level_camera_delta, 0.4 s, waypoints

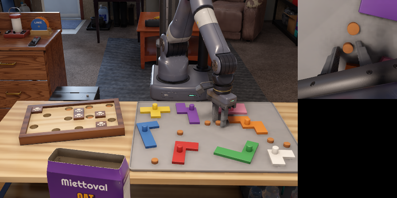R 254 666 1164, 0 100 0, -49 0 87, 36. Base. Camera 1548, 0 44 90, 100 1 0

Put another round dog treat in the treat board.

R500500500500500500483 B500500500
